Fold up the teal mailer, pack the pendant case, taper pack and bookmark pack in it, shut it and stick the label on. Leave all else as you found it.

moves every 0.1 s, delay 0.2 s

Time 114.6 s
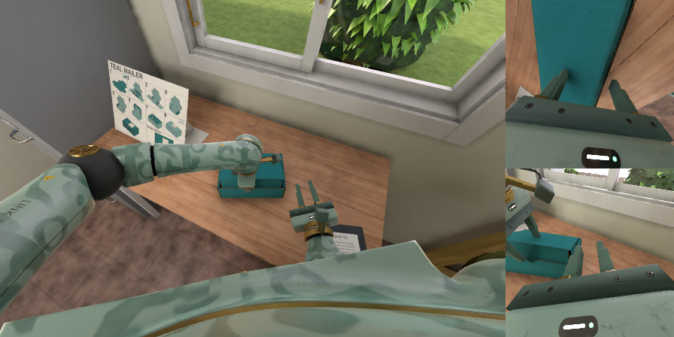C556 R544622318493512599591461511026e613596240 L502641333500597525498525403077e438567292 E490556

R520479492502494482500 L500513498
R520480491503494482500 L500511499
R518486489503494483500 L500509499
R513495487502494483500 L500507499499500500500
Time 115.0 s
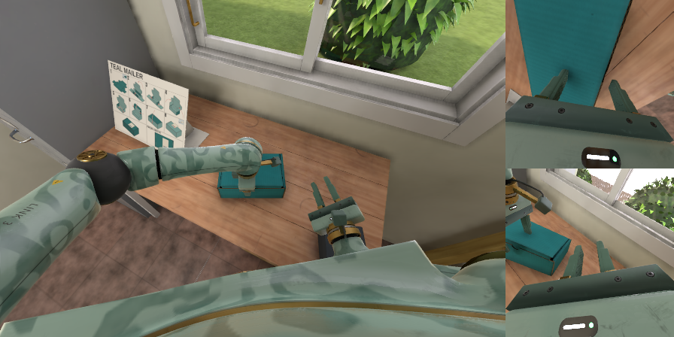C556 R553612314487512598577438517026e626583244 L502646332501598522498522402076e439570291 E490556

R501508489502494482500 L500504499
R490520494503494482500 L499502499
R483526498503494483500 L497494499
R481527499502494483500 L494484499e491488505
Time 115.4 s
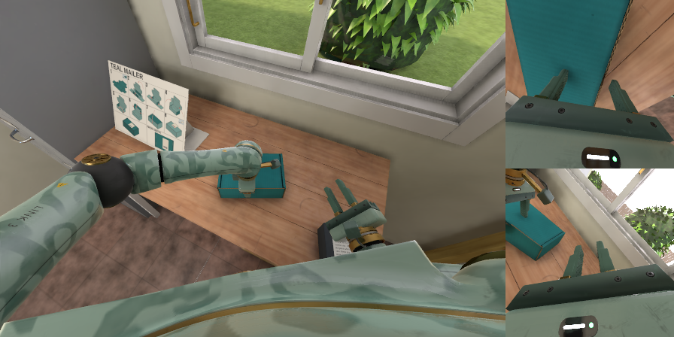C556 R557610309481513597556420521026e633573246 L502649332501598522498522402077e440571291 E490556

R481526498501494482500 L492477500
R481526499502493482500 L493477500
R481526499502493482500e487517508 L496485500
R482526500501494483500
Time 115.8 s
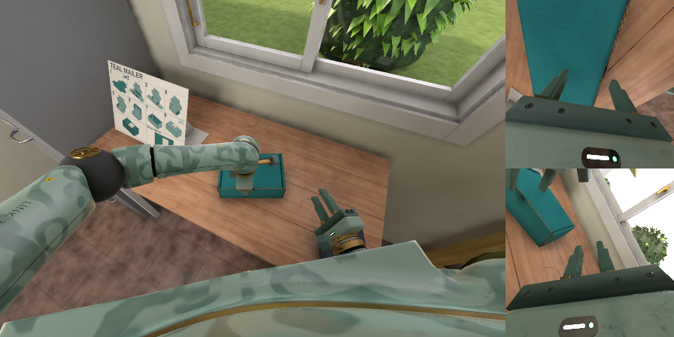C556 R550621309476515596531407522026e627581246 L500643332501598521498521402076e436567292 E490556

R482526500501494483500
R483524499502494483500
R489515499501496489500
hold
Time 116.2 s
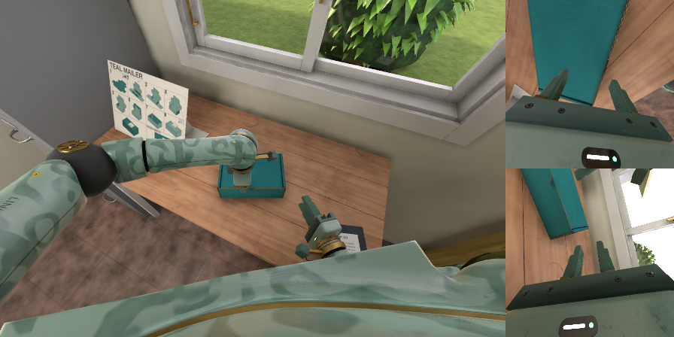C556 R542633308472519594504402521026e621588248 L499639332501598521498521402076e434565292 E490556

hold
hold
hold
hold
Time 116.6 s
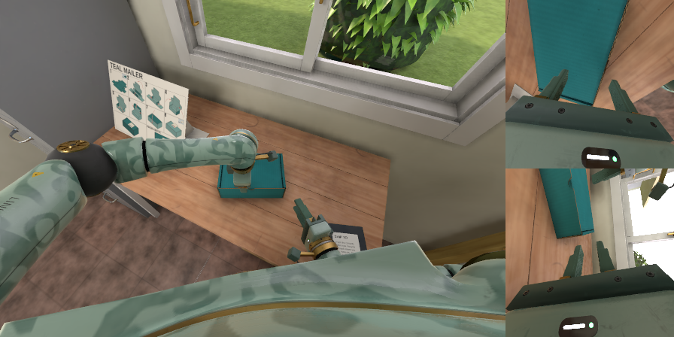C556 R539636308470521593493402520026e619591249 L499639332501598521498521402076e435565293 E490556

R500499499
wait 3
R507480492 L483496511501494500460
R513463485 L465493521502489499460
R509472488 L458491525502487499460
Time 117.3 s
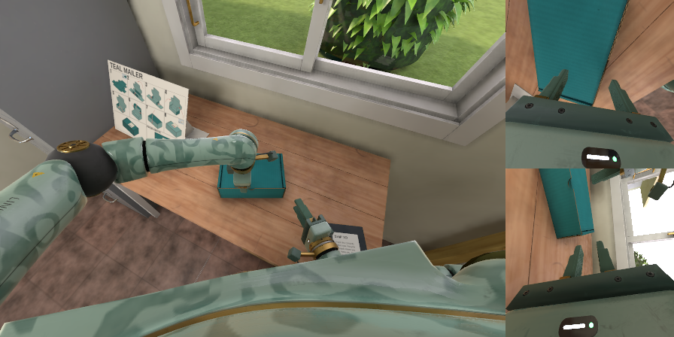C556 R540635308470521593494402520026e619591249 L498639332500598521499521402076e435565293 E490556

R503489495 L458491525502487499460
L458491525501486500465
L458491525501486500500
L458491525502487500500
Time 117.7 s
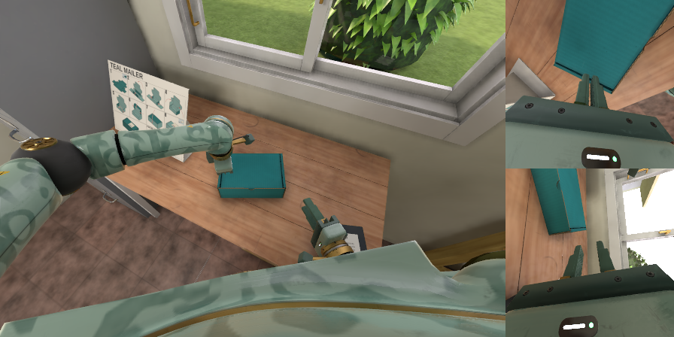C556 R543626304470521593493402520026e625584247 L481635343497597523518524405000e425562292 E490556

L458492525502487499500
L459491525502487499500
L458491524502487500500
L458491524502487500500
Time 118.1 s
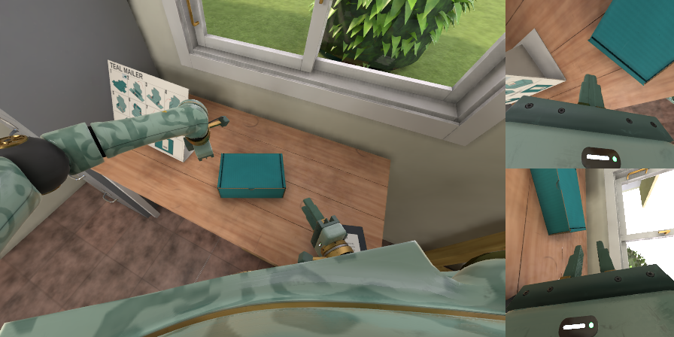C556 R543626304470521593494402520026e625584247 L463632354493597524537525411000e418560290 E490556

L462492523502488500500
L476494514502492500500
hold
L500500500
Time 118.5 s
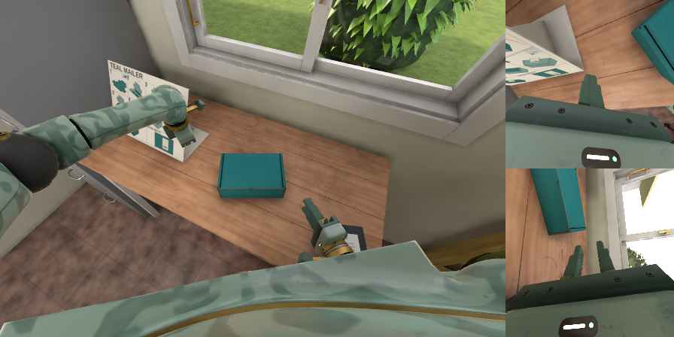C556 R543626304470521593494402520026e625584247 L446628364489596525553527419000e416558290 E490556

R500499500 L501500500
hold
hold
hold
B499500496
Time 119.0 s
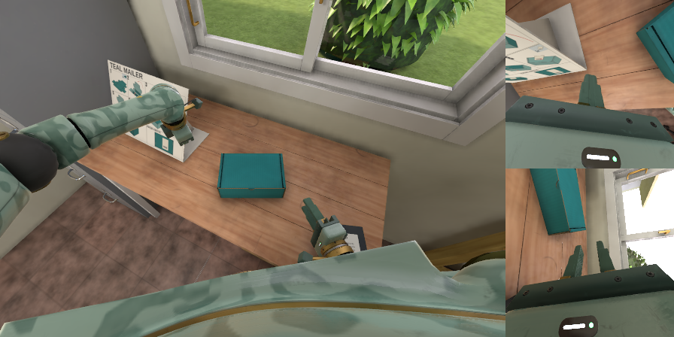C556 R543626304470521593494402520026e625584247 L445628365489596526553527420000e416557290 E490556

B494500485
B488501469
B483501454
B479501442
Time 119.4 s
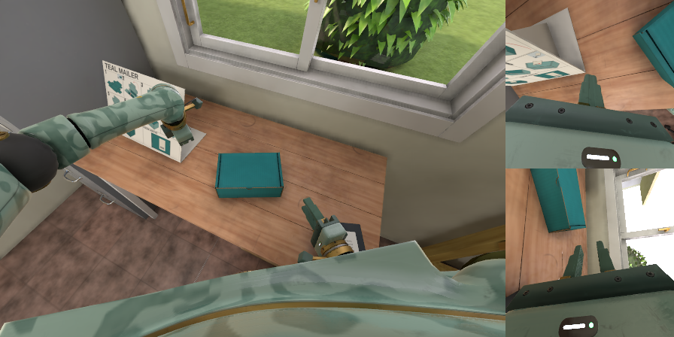C556 R543626304470521593493402520026e625584248 L446629364489596525553527420000e415557289 E490556

B476502434
B474502430
B474502430
B477502435
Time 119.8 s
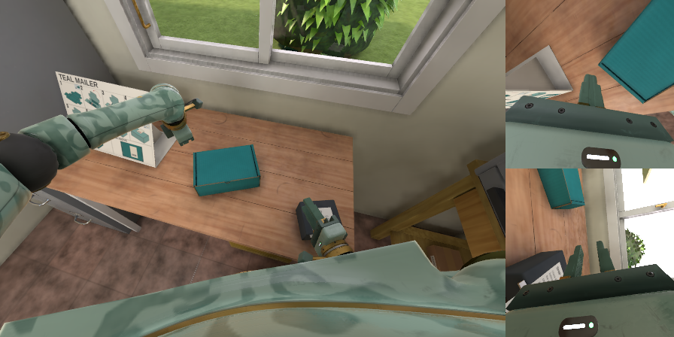C556 R543626304470521593494402520026e624584251 L445628364489596526553527420000e413557289 E490556

B480502444
B484501457
B490500473
B496500488
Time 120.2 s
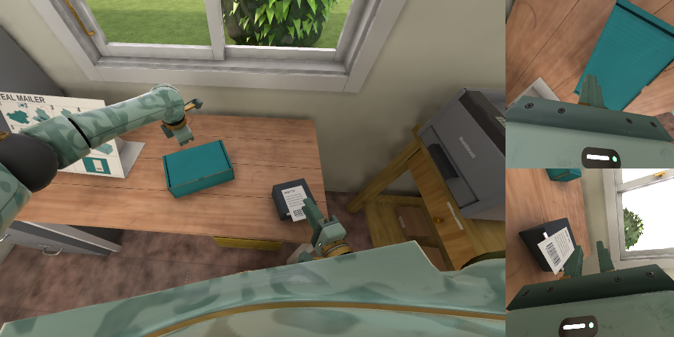C556 R543626304470521593494402520026e624584250 L445628365489596526553528420000e414557290 E490556

hold
hold
hold
hold
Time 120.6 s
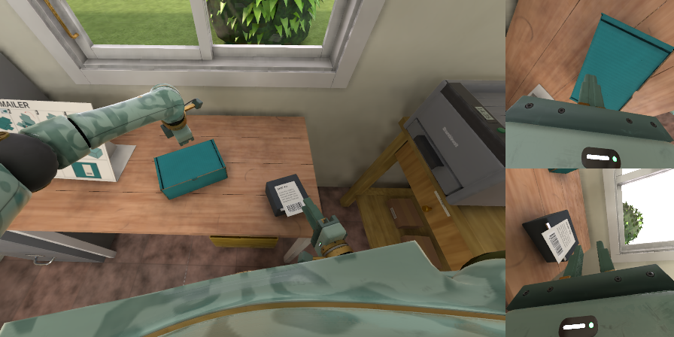C556 R543626304470521593494402520026e625584247 L445628364489596526553528420000e416557290 E490556

hold
hold
hold
R507519493
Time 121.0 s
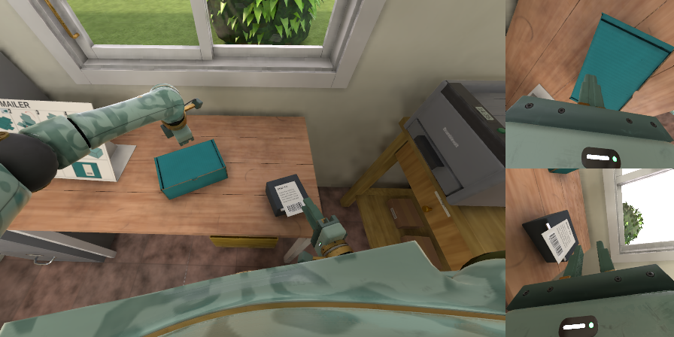C556 R543626304470521593494402520026e625584247 L445628365489596526553528420000e416557290 E490556

R514534488500499500500
R511526490
R504510496
hold
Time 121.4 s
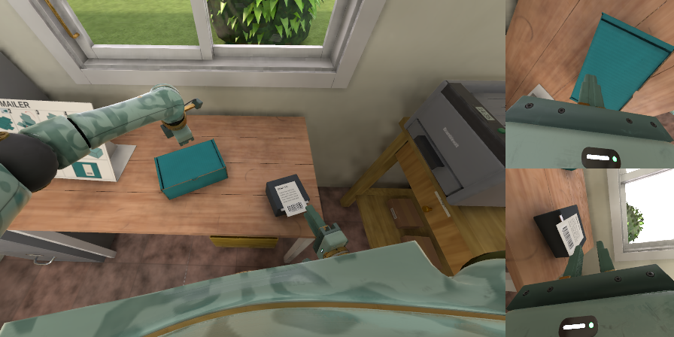C556 R546635301469521593493402520026e624585246 L445628365489596526553528420000e416557290 E490556

hold
hold
hold
R496509499500501500496
R492519499
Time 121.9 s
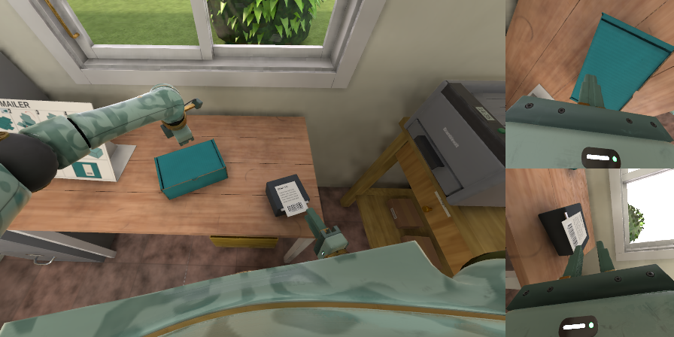C556 R547636301469521593493402520026e624585245 L445628365489596526553528420000e416557290 E490556

R490523501500501500500
R490522503500501500500
R491515511
R491507518
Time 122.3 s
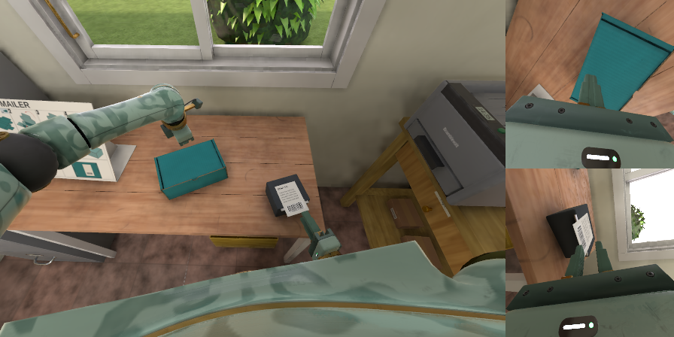C556 R544642301470521593494402520022e620590244 L445628365489596526553528420000e416557290 E490556

R493502517
R496500512
R499500506e499500507
R500499502
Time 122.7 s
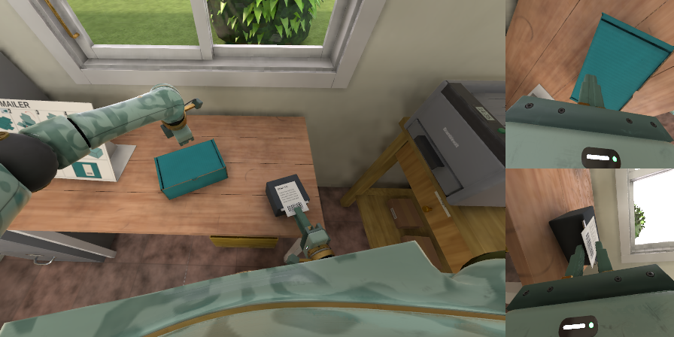C556 R540647307471520594494402519022e615594246 L445628365489596526553528420000e416557290 E490556

hold
R500500500
hold
R500500500500501500478
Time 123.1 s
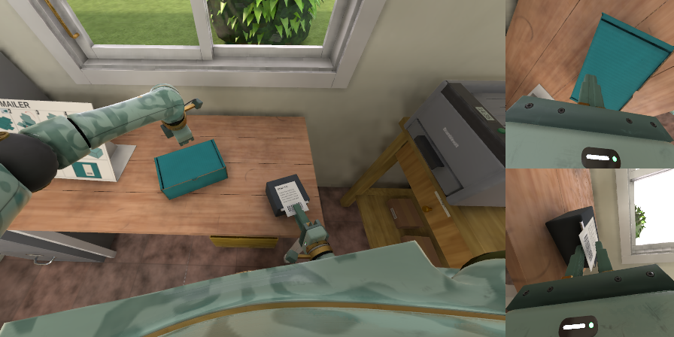C556 R540647309471521593494402520022e615594248 L445628365489596526553528420000e416557290 E490556

hold
hold
hold
R501499495
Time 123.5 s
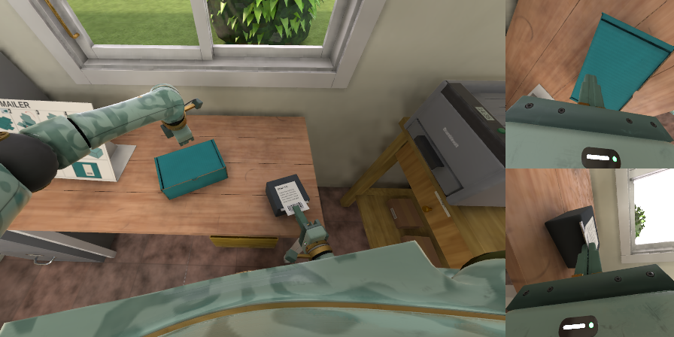C556 R540646309472520594494402519000e614595248 L445628365489596526553528420000e416557290 E490556

R503496489
R505488483
R506478480
R505468482
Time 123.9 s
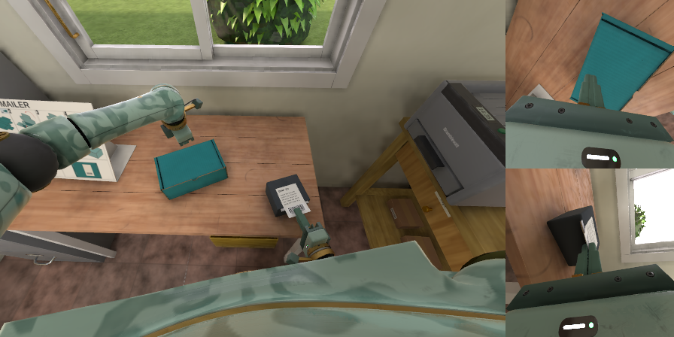C556 R541645306472521594494402520000e615594246 L445628365489596526553527420000e416557290 E490556

R503461489
R502467495
R501482499
hold
